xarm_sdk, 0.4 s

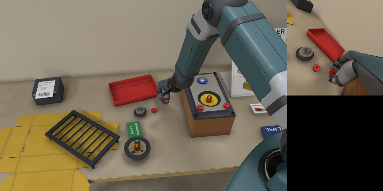R 583 -247 52, 0 0 -100, 89 -45 0, 16, tips 15 31 124, 23 62 125, 7 62 125. Base. Camera 110 386 839, 49 -53 -69, -75 -66 -3
arm.set_servo_cartesian([583.1, -247.4, 51.9, 179.8, 0.0, 63.1])
arm.set_gripper_position(145)
arm.move_thumb(15.0, 30.8, 124.1)
arm.move_index(23.2, 62.0, 125.3)
arm.move_middle(6.7, 62.3, 125.1)
base.move(0.0, 0.0, 0.0)

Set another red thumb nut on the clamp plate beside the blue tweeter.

arm.set_servo_cartesian([580.3, -254.5, 142.8, 179.9, 0.0, 62.6])
arm.set_gripper_position(17)
arm.move_thumb(15.6, 39.2, 122.0)
arm.move_index(22.6, 58.3, 124.0)
arm.move_middle(6.4, 57.5, 123.4)
base.move(-0.1, 0.0, 0.0)
